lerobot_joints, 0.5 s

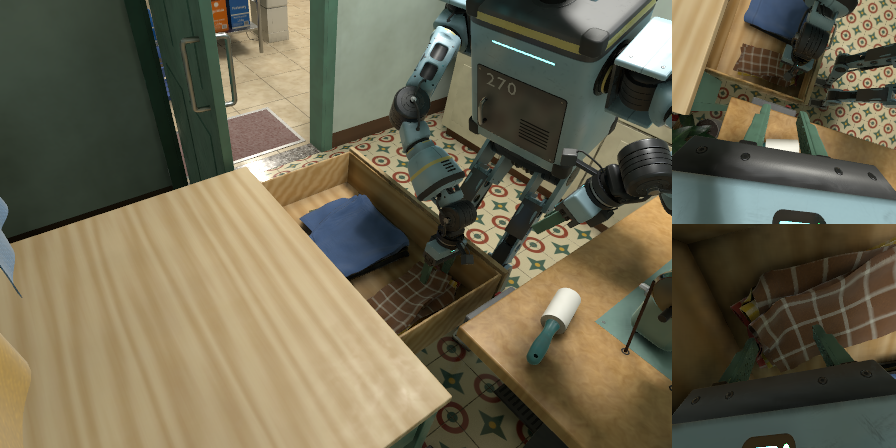R joints 84 -10 -117 62 64 -60 2, 409 89 52, 11 -1 -99, 99 -8 11, 77. L joints 80 73 -51 115 106 -82 -49, 425 299 411, 2 -47 -88, -100 -3 -1, 37. Torso joints 439. Base. Camera 1168 518 974, -49 -55 -68, -77 63 4
{"right_j1.pos": 84.0, "right_j2.pos": -10.2, "right_j3.pos": -116.6, "right_j4.pos": 62.1, "right_j5.pos": 64.1, "right_j6.pos": -59.9, "right_j7.pos": 2.5, "right_grip.pos": 70, "left_j1.pos": 80.4, "left_j2.pos": 72.9, "left_j3.pos": -51.0, "left_j4.pos": 115.3, "left_j5.pos": 105.8, "left_j6.pos": -81.8, "left_j7.pos": -49.0, "left_grip.pos": 34, "t1.pos": 439.3, "forward.pos": 0.0, "left.pos": 0.0, "turn_left.pos": 0.0}

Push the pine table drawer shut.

{"right_j1.pos": 85.8, "right_j2.pos": -9.1, "right_j3.pos": -115.7, "right_j4.pos": 65.9, "right_j5.pos": 64.0, "right_j6.pos": -61.6, "right_j7.pos": 4.0, "right_grip.pos": 70, "left_j1.pos": 80.4, "left_j2.pos": 72.9, "left_j3.pos": -51.0, "left_j4.pos": 115.3, "left_j5.pos": 105.8, "left_j6.pos": -81.8, "left_j7.pos": -49.0, "left_grip.pos": 34, "t1.pos": 439.3, "forward.pos": 0.0, "left.pos": 0.0, "turn_left.pos": 0.0}
